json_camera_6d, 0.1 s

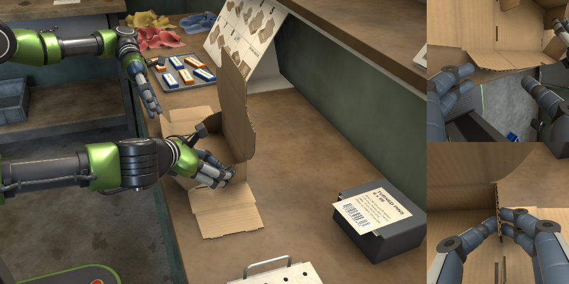R 26 65 771, 79 32 53, 29 57 -77, 0, tips 0 -5 144, 12 8 146, -12 8 146. L -158 -87 938, 41 91 -4, 9 -9 -99, 60, tips 0 39 145, 12 -38 147, -12 -38 147. Base. Camera 554, 0 -80 -60
{"right": {"position": [0.026, 0.065, 0.771], "rotation": [0.543, -0.761, -0.355, 0.288, 0.566, -0.773], "gripper": 0.000, "thumb": [0.000, -0.005, 0.144], "index": [0.012, 0.008, 0.146], "middle": [-0.012, 0.008, 0.146]}, "left": {"position": [-0.158, -0.087, 0.938], "rotation": [0.909, -0.401, 0.115, 0.086, -0.088, -0.992], "gripper": 0.060, "thumb": [0.000, 0.039, 0.145], "index": [0.012, -0.038, 0.147], "middle": [-0.012, -0.038, 0.147]}, "base": [0.000, 0.000, 0.000]}

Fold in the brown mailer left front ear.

{"right": {"position": [0.024, 0.074, 0.777], "rotation": [0.559, -0.755, -0.344, 0.292, 0.567, -0.770], "gripper": 0.000, "thumb": [0.000, 0.022, 0.127], "index": [0.012, -0.014, 0.134], "middle": [-0.012, -0.016, 0.134]}, "left": {"position": [-0.163, -0.054, 0.925], "rotation": [0.911, -0.393, 0.121, 0.091, -0.093, -0.991], "gripper": 0.060, "thumb": [0.000, 0.039, 0.145], "index": [0.012, -0.038, 0.147], "middle": [-0.012, -0.039, 0.147]}, "base": [0.000, 0.000, 0.000]}
